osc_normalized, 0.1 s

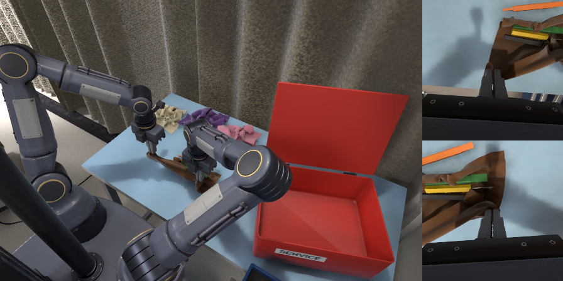R 398 -104 86, 0 0 -100, 1 -100 0, 2. L 371 85 146, 0 0 -100, 1 -100 0, 2. Base. Camera -66 -451 868, 59 38 -72, 54 -84 0

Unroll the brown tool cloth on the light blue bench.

[-0.018, 0.000, -0.014, 0.000, -0.008, 0.002, 1.00, -0.042, -0.007, -0.034, 0.000, 0.000, 0.000, 1.00, 0.000, 0.000, 0.000]
